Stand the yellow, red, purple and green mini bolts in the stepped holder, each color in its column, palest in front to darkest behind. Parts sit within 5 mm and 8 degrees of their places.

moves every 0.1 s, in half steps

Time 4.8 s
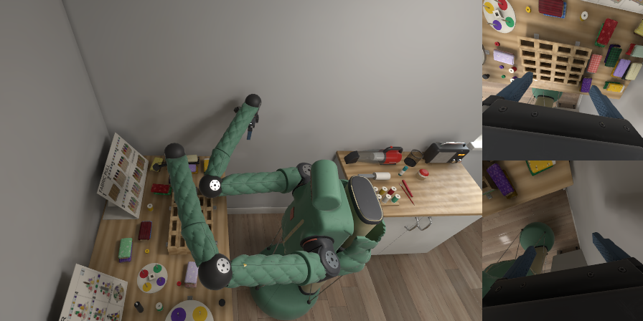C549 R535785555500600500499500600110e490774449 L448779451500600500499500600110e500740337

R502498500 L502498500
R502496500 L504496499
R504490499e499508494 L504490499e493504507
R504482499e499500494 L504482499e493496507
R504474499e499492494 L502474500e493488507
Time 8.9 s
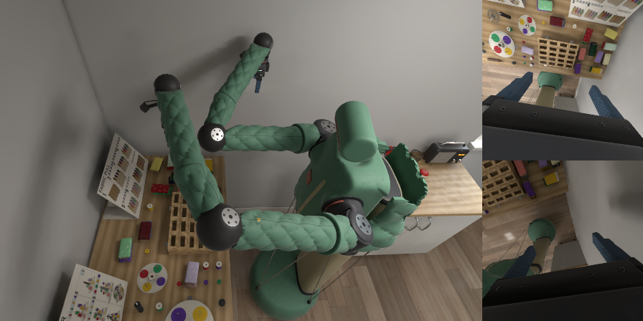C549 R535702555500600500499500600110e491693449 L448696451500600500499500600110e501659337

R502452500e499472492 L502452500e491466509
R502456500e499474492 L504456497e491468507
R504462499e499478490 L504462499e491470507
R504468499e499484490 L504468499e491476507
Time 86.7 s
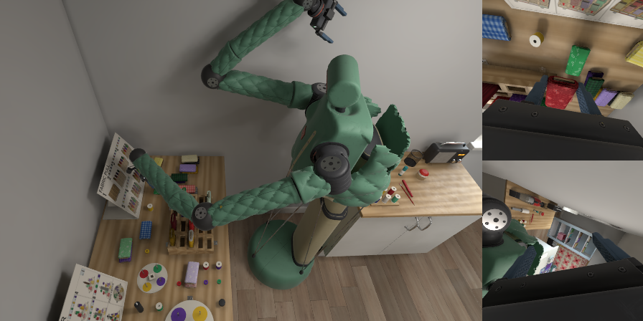C549 R613625557584552516535426558110e486687544 L410827484522597499503501600055e488759396

L538434457498498548500
L543432452499496551500e537500391
L550430446500496555500
L555430443498496558500
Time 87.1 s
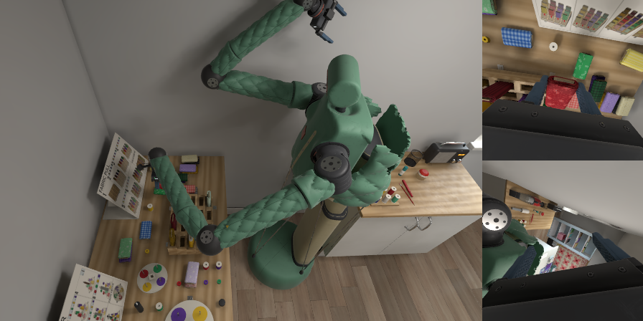C549 R613625556584552516535426558110e486687544 L418814474486599498500502600055e496757370

L562430437497496562500
L569434432498496564500
L576438426499496568500
L579446423499496568500
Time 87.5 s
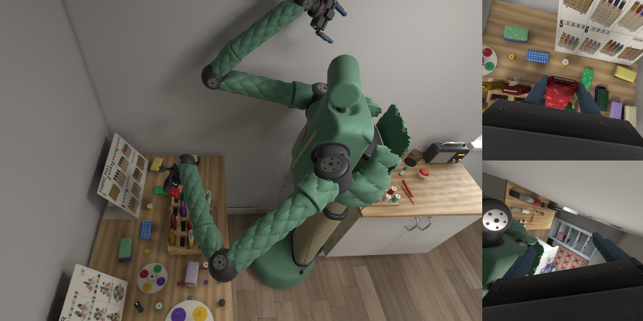C549 R613625556584552516535426558110e486687544 L431800460444583496496502600055e510755345

L582456418497496568500e587504403
L576468420496496564500e587504413
L571486415497496560500e592506418
L562506419498498548500
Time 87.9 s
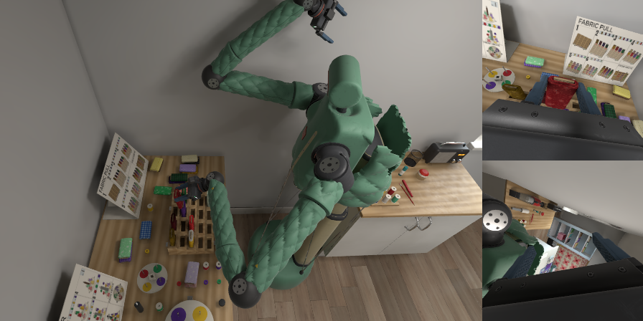C549 R613625556584552516535426558110e486688544 L447793442413549494493500600055e529755326

L544532429498498529500
L525544445
L508540470
L502522491
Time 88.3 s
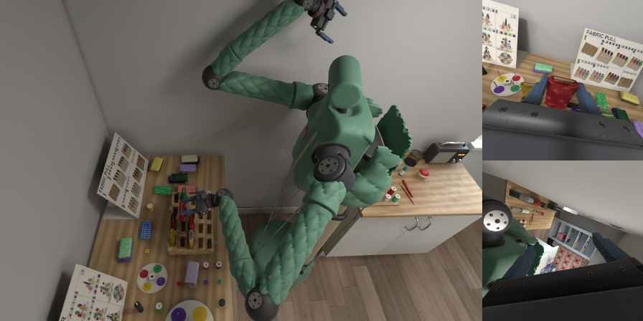C549 R613625556584552516535426558110e486688544 L453801431408538493492500600055e541757317

L500508500
L502500502
hold
L504496501500500502500
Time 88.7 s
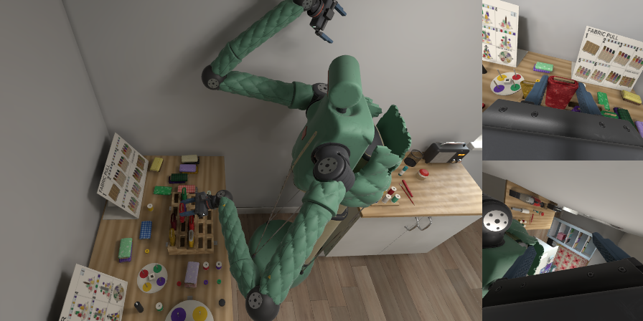C549 R613625557584552516535426558110e486688544 L452802430408538493492500600055e542757317

hold
hold
L500514502e493502506
L498534502e494510510
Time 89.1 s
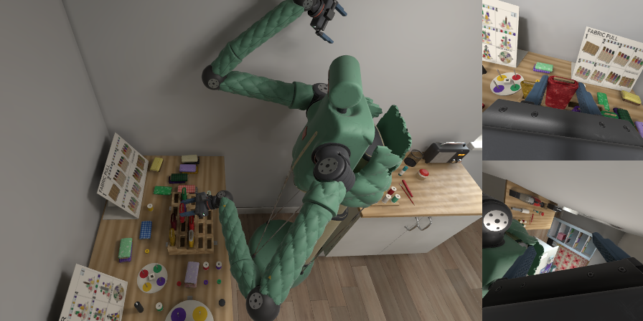C549 R613625556584552516535426558110e486688544 L453803430407537493492499600055e542757317

L498558502498500500500e497522513
L501574504498502498500e500532516
L503578503e501534516
L502570502e500530516
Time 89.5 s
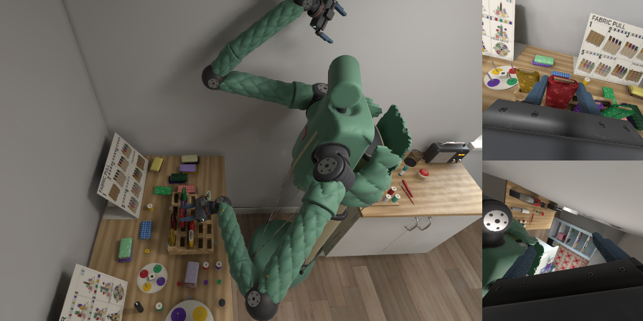C549 R613625556584552516535426558110e486688544 L452817431408538493493500600055e542763320

L504558501e498526517
L502546502e497522515
L503532503e496516511
L500526502e496512509
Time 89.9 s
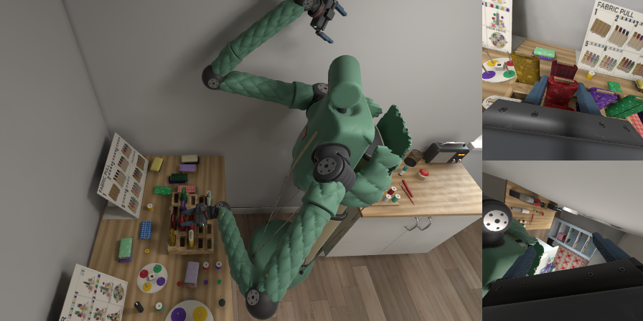C549 R613625556584552516535426558110e486688544 L452828431408538493493500600055e542767322

L502514502
L502506502500500500515
hold
hold
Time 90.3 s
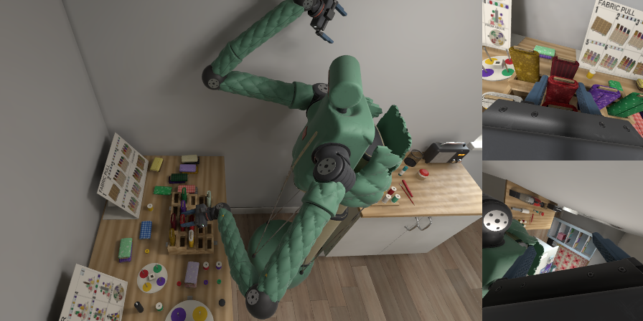C549 R613625556584552516535426558110e486688544 L452829431407537493493500600055e542768322

hold
hold
L502488502
L506476501
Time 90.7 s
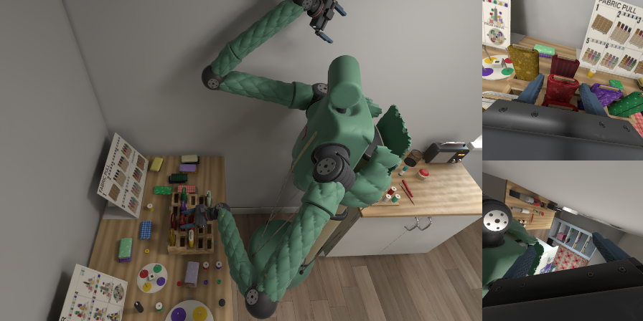C549 R612625556584552516535426558110e486688544 L452830431408538493493500600070e542768322

L509448504
L509424512e489478496
L493416541502498500500e463486518
L472430570503496497500e441506546
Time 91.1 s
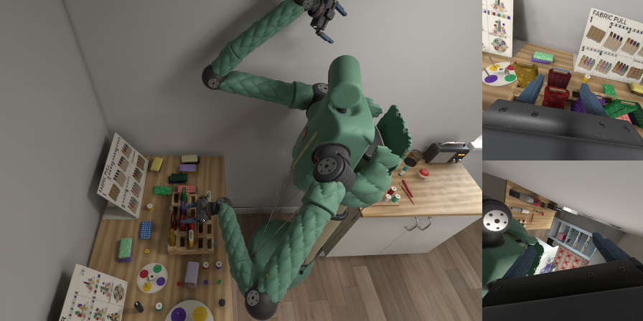C549 R613625556584552516535426558110e486688544 L452818433408538493493500600070e540764322

L453456592512490487500e423528577
L446488598521482477500e420538593
L445508602531474466500e421546606
L447514602538470461506e429548612
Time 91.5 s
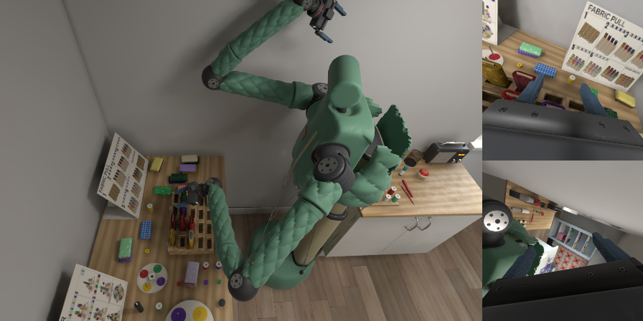C549 R612625557584552516535426558110e486688544 L441814453416553489480488597070e525771339

L449516601542468458500e436548617
L448518606543466456500e441546624
L448520606543466456500e448544626
L446520608543466456500e453542631
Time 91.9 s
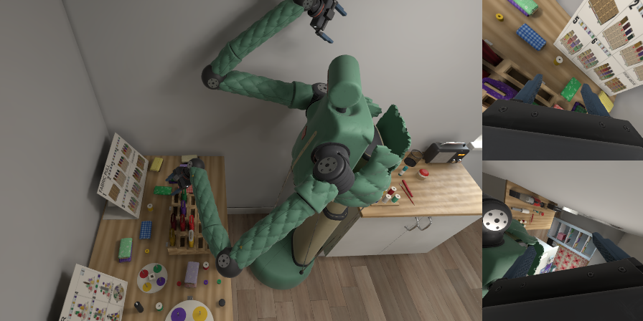C549 R613625556584552516535426558110e486688544 L430818474439579491451471582076e513780363

L446520608541466456500e461538629
L445518611543466456500e464532635
L446518608542466458500e471526636
L446518608542466458500e475520637
